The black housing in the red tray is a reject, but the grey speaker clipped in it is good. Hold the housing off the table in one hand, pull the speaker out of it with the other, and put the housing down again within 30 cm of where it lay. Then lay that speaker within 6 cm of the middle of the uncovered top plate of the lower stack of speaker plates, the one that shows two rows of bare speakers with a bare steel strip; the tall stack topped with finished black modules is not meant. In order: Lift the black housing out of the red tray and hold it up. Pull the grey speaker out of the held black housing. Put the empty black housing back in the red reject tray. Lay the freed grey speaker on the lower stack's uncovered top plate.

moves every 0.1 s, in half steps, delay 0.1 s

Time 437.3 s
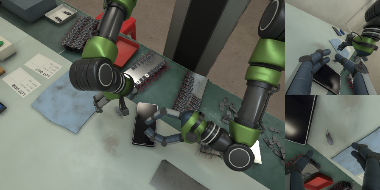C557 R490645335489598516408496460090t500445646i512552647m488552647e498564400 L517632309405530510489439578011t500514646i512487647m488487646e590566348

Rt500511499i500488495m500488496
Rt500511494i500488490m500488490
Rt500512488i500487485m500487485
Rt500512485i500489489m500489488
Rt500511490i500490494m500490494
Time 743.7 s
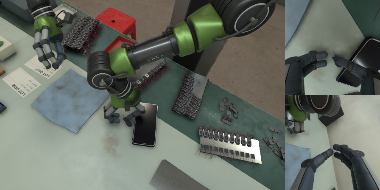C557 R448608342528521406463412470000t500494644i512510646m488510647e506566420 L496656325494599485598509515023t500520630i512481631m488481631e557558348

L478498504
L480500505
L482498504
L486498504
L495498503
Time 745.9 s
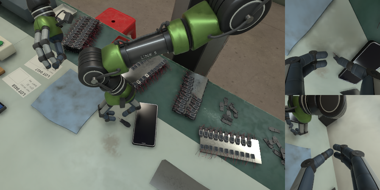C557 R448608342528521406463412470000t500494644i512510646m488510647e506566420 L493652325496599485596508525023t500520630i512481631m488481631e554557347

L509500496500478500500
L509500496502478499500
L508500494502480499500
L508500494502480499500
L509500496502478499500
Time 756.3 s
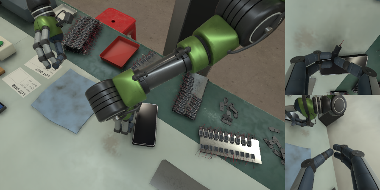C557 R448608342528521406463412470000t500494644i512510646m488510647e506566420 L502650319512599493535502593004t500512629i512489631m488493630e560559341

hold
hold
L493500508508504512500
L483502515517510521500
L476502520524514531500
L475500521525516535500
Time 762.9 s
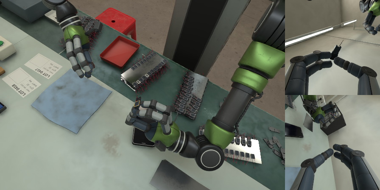C557 R474607335535514408467410473000t500494644i512510646m488510647e518564430 L506597304438424520425565513004t500511629i512489631m488493630e584564341

R575498480493492499500 L528510489478470510500
R575498480493494499500 L520508491484478508500
R575498480495494498500
R576498482495494498500
R575496480495494498500
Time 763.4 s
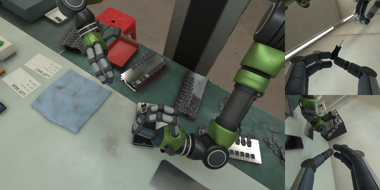C557 R489607330540510409467409475000t500494644i512510646m488510647e519563437 L510599302439423519421562496004t500511629i512489631m488493630e584564340

R576496482494494496500
R576496482494494496500
R575496480496494495500
R571498482496494495500
R554498488
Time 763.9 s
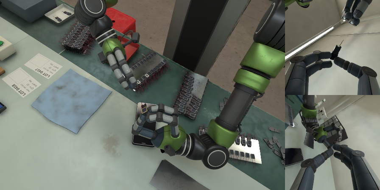C557 R504606326543506410466409477000t500494644i512510646m488510647e517562443 L510599302439423519421561496004t500511629i512489631m488493630e584564340

hold
hold
hold
hold
Rt500497501
hold
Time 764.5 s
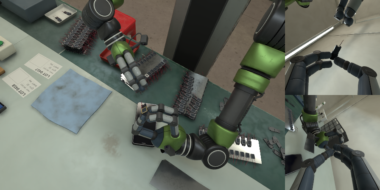C557 R508606325544505411465409477001t500492645i512510646m488510647e515561444 L510599302439423519421561496004t500511629i512489631m488493630e584564340

hold
hold
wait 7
R500500500
hold
hold
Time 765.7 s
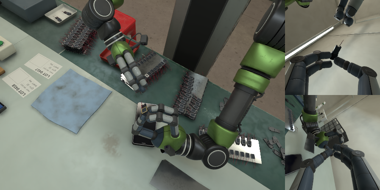C557 R508606325544505411465409477001t500491645i512510646m488510647e515562444 L510599302439423519421561496004t500511629i512489631m488493630e584564340

hold
hold
R502500499496502500500
R502500495493502499500
R503502488489504496500
R503504483487504495500
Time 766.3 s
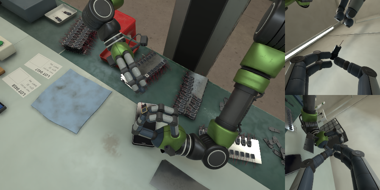C557 R508606324544503410465409480001t500491645i512510646m488510647e515562444 L510599302439423519421561496004t500511629i512489631m488493630e584564340

R504504480484504494500
R504504480484504494500
R502504481484504494500
R502504481484506494500
R503504483487506495500
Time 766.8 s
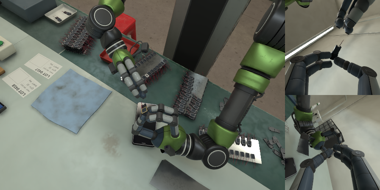C557 R508607320541492409461409490001t500491645i512510646m488510647e513563441 L510599302439423519421561496004t500511629i512489631m488493630e584564340

R502504486488504497500
R503502492
hold
hold
hold
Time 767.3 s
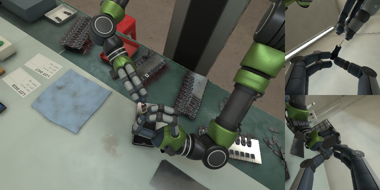C557 R508607318539486409459409497001t500491645i512510646m488510647e511563440 L510599302439423519421561496004t500511629i512489631m488493630e584564340

hold
R501496497501500497500
R504494494
R505492491502500495500
R506492490
R506492490502500495500
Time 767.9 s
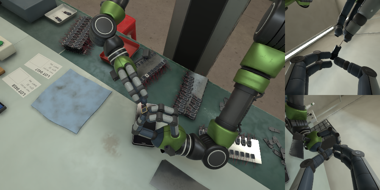C557 R509606317539486409457410496001t500491645i512510646m488510647e511563439 L510599302439423519421561496004t500511629i512489631m488493630e584564340

R505492491
R504494494
hold
hold
R500498500m500499499
hold
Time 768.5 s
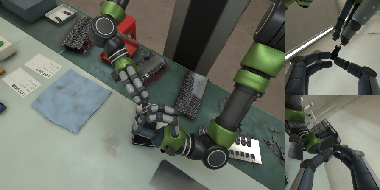C557 R509606315538485409455411495001t500491645i512510646m488509646e510564439 L510599302439423519421561496004t500511629i512488631m488493630e584564340

hold
R499498503
hold
R497496504m500501500
Rm500501500
Rm500501500
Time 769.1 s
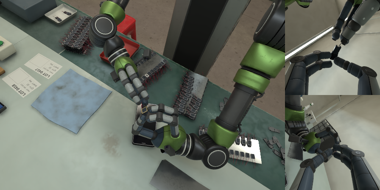C557 R509605315538485409455411495001t500491645i512510646m488509646e510564439 L510599302439423519421561496004t500511629i512489631m488493630e584564340

R498498501m500500501
hold
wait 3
R502498499
R501496497
R501494493
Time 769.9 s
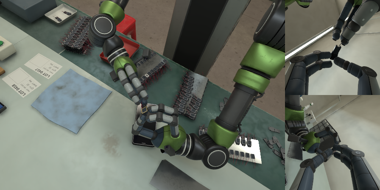C557 R508605315538485409455411495001t500491645i512510646m488509647e510564438 L510599302439423519421561496004t500511629i512488631m488493630e584564340

R501494493
R500494491
R501494493
R502494495
hold
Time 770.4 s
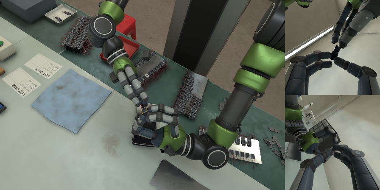C557 R508604313538485409455411495001t500491645i512510646m488509647e509564437 L510599302439423519421561496004t500511629i512488631m488493630e584564340

hold
hold
hold
R500498500505498502500
R500498500510494502500t500500501
R499496498513492505500
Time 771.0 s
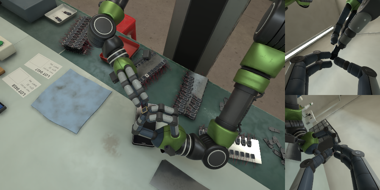C557 R508604313539488409456411493002t500491645i512510646m488509647e509564437 L510599302439423519421561496004t500511629i512488631m488493630e584564340

R501496497515490504500
R500496496516490506500
R500496496516490506500
R498496496514490507500t500500499
R499496498514490507500 Lt500499499
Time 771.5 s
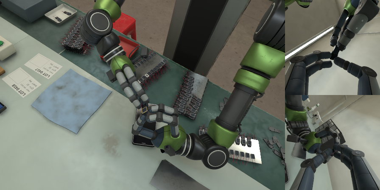C557 R508603312546498411460410481002t500491646i512510646m488510647e509564435 L510599302439423519421561496004t500511629i512488631m488493630e584564340

Rm500500499
hold
Rt500501500
Rt500502500m500498499
Rm500497499
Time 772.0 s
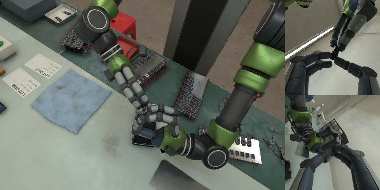C557 R508603312548503412462411476002t500491646i512510646m488511646e508565433 L510599302439423519421561496004t500512629i512489631m488493630e584564340

hold
Rt500502499m500496500
Rm500495500
Rt500501499m500495500
Rm500495499
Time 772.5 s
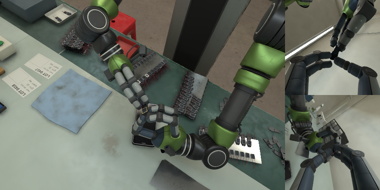C557 R508603312548503412462411476001t500491645i512510646m488510647e508565433 L510599302439423519421562496004t500512628i512489631m488493630e584564340

R502498499t500501499
Rm500496497 Lt500498500i500503499
hold
R499500498m500497496 Lt500497499i500504499m500501500
Rt500503500m500498497
Rm500498498 Lt500498499
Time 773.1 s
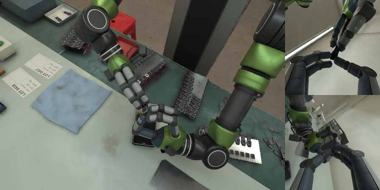C557 R508603312548503412462411476001t500491645i512510646m488509645e508565433 L510599302439423519421561496004t500512629i512489631m488493630e584564340

Rm500501501 Li500503498m500499500
Rt500501500i500499500m500502502
Rt500499500m500502502
Ri500498501
Rt500498500
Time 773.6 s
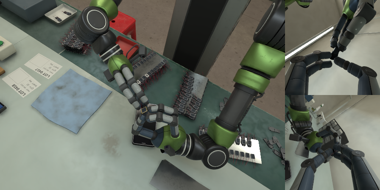C557 R508603311548503412462411476001t500491646i512510647m488509646e508565433 L510599302439423519421561496004t500512629i512489631m488493630e584564340

R501498502502500499500t500498499
R501498502505496502500i500500499
R500498500511492504500t500500499
R500498500516490506500t500502500i500502498
R500498500516490506500t500504500i500503498
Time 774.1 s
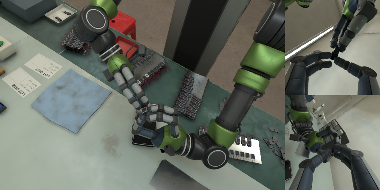C557 R508603311550506414464411472003t500489645i512509646m488510646e507565431 L510599302439423519421561496004t500512629i512489631m488493630e584564340

R501500502513492505500t500505501i500503499
Rt500505500i500502500
R501498502i500499502m500499501
Rt500501499i500496502
Rt500498499i500492501m500498501
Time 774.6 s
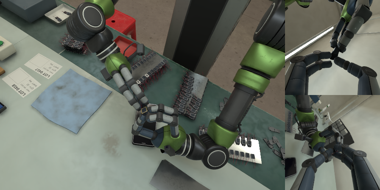C557 R508603311554513417467412465000t500493646i512511646m488510647e507565430 L510599302439423519421561496004t500512629i512489631m488493630e584564340

Rt500497499i500492501m500498500
Rt500497498
R501500502i500497499m500499499
hold
hold
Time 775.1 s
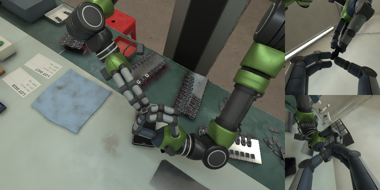C557 R508603311554513417467412465002t500488645i512506648m488508647e507565430 L510599302439423519421561496004t500512629i512489630m488493630e584564340

R501500502503498501500 L501498502
R501500502505496502500
R501498502508494503500
R501498502511494504500
R503500501511494504500
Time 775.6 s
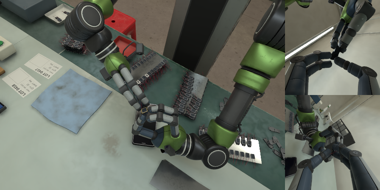C557 R508603311555516418469413462003t500488644i512507648m488508647e506566428 L510599302439423519421561496004t500512629i512489630m488493630e584564340

R502500499511494504500
R503500501508494503500
hold
hold
Rt500505501i500503498m500501500
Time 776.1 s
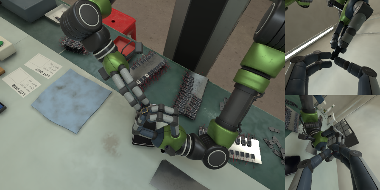C557 R508603311557522421471415456004t500487644i512507648m488509647e505566426 L510599302439423519421561496004t500512629i512489630m488493630e584564340

Rt500508502i500508499m500502500
Rt500510502i500509499m500502500
Rt500510500i500507498
R500498500i500502499
Rt500502496i500496500m500498499
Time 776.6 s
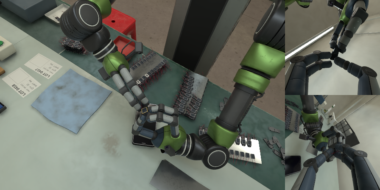C557 R508604311558522421472415456000t500496647i512516645m488511647e505566426 L510599302439423519421561496004t500512629i512489630m488493630e584564340

hold
hold
hold
hold
hold
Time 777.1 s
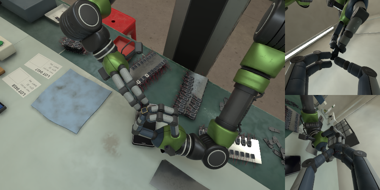C557 R508603311558522421472415456000t500495645i512513646m488510646e505566426 L510599302439423519421561496004t500512629i512489630m488493630e584564340

hold
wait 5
R501500502503498501500
R501500502505496502500
R501500502508496503500
R504502503508494503500
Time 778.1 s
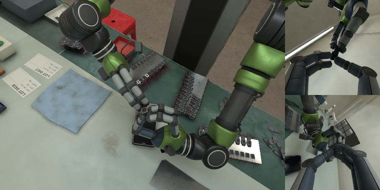C557 R508604311559524423473416454000t500495645i512513646m488510646e505566425 L510599302439423519421561496004t500512629i512489630m488493630e584564340

R504502503509494505500
R504502503508494503500t500493501i500494500m500499501
Rt500489502i500490500
R501500502t500488502i500491501m500498502
Ri500489499m500497501
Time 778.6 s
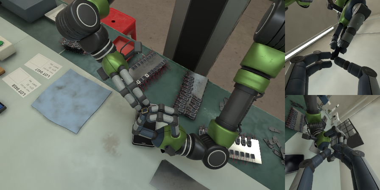C557 R508604311560528425476417449008t500484647i512508648m488510648e504566423 L510599302439423519421561496004t500512629i512490630m488493630e584564340

R501498502501500502500t500502500m500497500 Lt500498499i500502500
Rt500509499i500497497m500497498
hold
Rt500509498i500510500m500502498
Rt500510497i500511501m500502498
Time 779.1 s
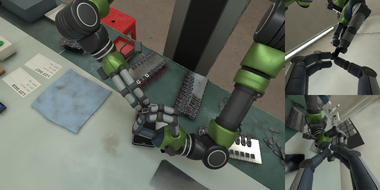C557 R508604312560529426476418449001t500489647i512504645m488510647e504566424 L510599302439423519421561496004t500512629i512490630m488493630e584564340

Rt500511495i500512501m500502497
Rt500510495i500515503m500499498
Rt500505496i500512503m500497499
Rt500499500i500505504m500494501
hold
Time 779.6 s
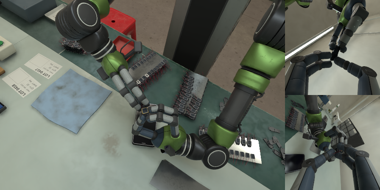C557 R508604312560529426476417449001t500497642i512520648m488510645e504566424 L510599302439423519421561496004t500512629i512489630m488493630e584564340

Rt500488506i500499502m500499503
Rt500484507
Rt500485505m500503502
Rt500500499m500504500
Rt500508497m500504499
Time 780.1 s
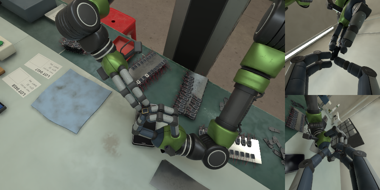C557 R508604312560529426476417449015t500481649i512518650m488509648e504566424 L510599302439423519421561496004t500512629i512489630m488493630e584564340

Rt500509497m500505498
hold
Rm500497500
Rt500496499i500495496m500501500
R500498504t500490499i500500496m500506500
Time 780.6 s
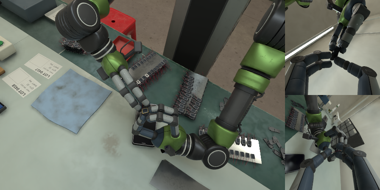C557 R508604312560529426476417449008t500489646i512517649m488512647e504566424 L510599302439423519421561496004t500512629i512489630m488493630e584564340

R499498507i500502497m500508500
R498498510t500494500i500504499m500508500
R497498512m500506500
Ri500501500
Rm500499500
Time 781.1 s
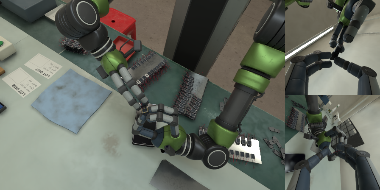C557 R508604313560529426476417449023t500480645i512519646m488522646e504566425 L510599302439423519421561496004t500512629i512490630m488493630e584564340

Ri500500501
R501498502
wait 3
R500502513
R498504523
R496506529497502499500
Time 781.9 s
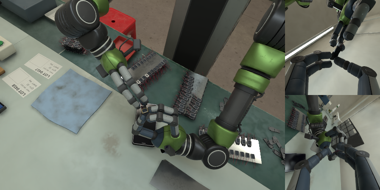C557 R508604314560529426476417449022t500480645i512519647m488520646e505566426 L510599302439423519421561496004t500512629i512490630m488493630e584564340

R496506529494504501500
R499506521491506500500
R499504512488508499500
R501504506487508500500
R502504504487508500500
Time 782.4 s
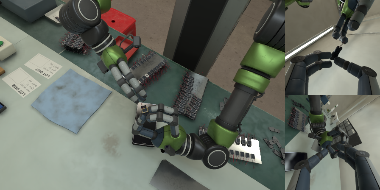C557 R507605318558524422474415454022t500480645i512519647m488520646e507565430 L510599302439423519421561496004t500512629i512490630m488493630e584564340

R504502503487508500500
R504502503486508498500
R504504503486510498500
R504504503486510498500
R504504503487510500500
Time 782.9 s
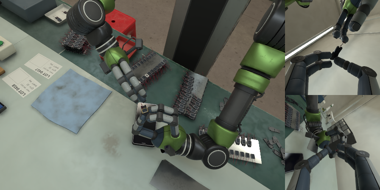C557 R507606318553516417471411464022t500480645i512519647m488520646e509564434 L510599302439423519421561496004t500512629i512490630m488493630e584564340

R504504503487508500500
R503502501487508500500
R503504501487510500500
R504504503486510498500
R504504503484510499500
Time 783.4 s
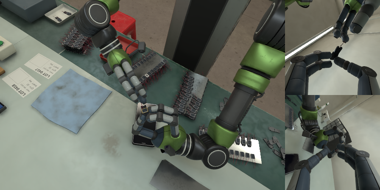C557 R508606318548508413468409474022t500480645i512519647m488520646e511564438 L510599302439423519421561496004t500512629i512490630m488493630e584564340

R504502503484508499500
R503502501487508500500
R503502501487510500500
R504504503487510500500
R504504503486510498500
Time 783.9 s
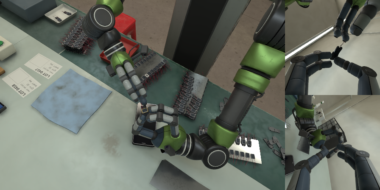C557 R508607317543499409467407485022t500480645i512519647m488520646e511563440 L510599302439423519421561496004t500512629i512490630m488493630e584564340

R504504503486508498500
R503504501486508498500
R503504501487508500500
R503502501487510500500
R504502503487510500500
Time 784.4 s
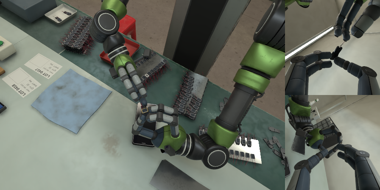C557 R508607317537490408465406496022t500480645i512519647m488520646e511563442 L510599302439423519421561496004t500512629i512490630m488493630e584564340

R504504503487508500500
R504504503488508499500
hold
R501500502496504500500
hold
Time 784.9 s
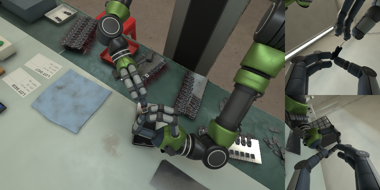C557 R508608317533483407464407504022t500480645i512519647m488520646e511563443 L510599302439423519421561496004t500512629i512490630m488493630e584564340

hold
hold
Rt500504500i500495500m500497501
Rt500505500m500496501
Rt500505500i500494500m500495500
Rt500505500i500494500m500494500
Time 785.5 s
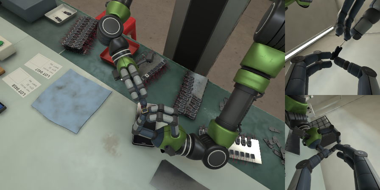C557 R508608317532483407465407505014t500484645i512514647m488516647e511562443 L510599302439423519421561496004t500512629i512490630m488493630e584564340

Rt500505500i500494500m500494500
Rt500505500i500494500m500494500
Rt500505500i500494500m500494500
Rt500505500i500495500m500494500
Rt500501499i500498499m500499499
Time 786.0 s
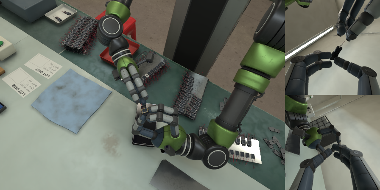C557 R508608317532483407465407505000t500492645i512506647m488508647e511562443 L510599302439423519421561496004t500512629i512490630m488493630e584564340

Rt500508497i500493497m500493497
Rt500517491i500486493m500486493
Rt500525485i500479489m500479490
Rt500518489i500484492m500485493
Rt500511494i500490495m500491496
Rt500504498i500496498m500497498
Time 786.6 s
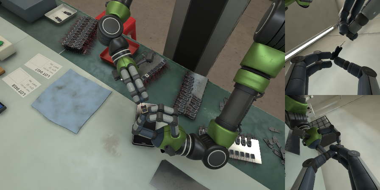C557 R508608317532483407465407505000t500497643i512502646m488503645e511562443 L510599302439423519421561496004t500512629i512490630m488493630e584564340

Rt500498501i500501500m500502500
Rt500497501m500502501
Ri500501500
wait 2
Rt500499500m500501500
Rt500496501i500503501m500503501
Rt500493501i500507501m500506501
Ri500508501m500506501
Rt500496501i500505500
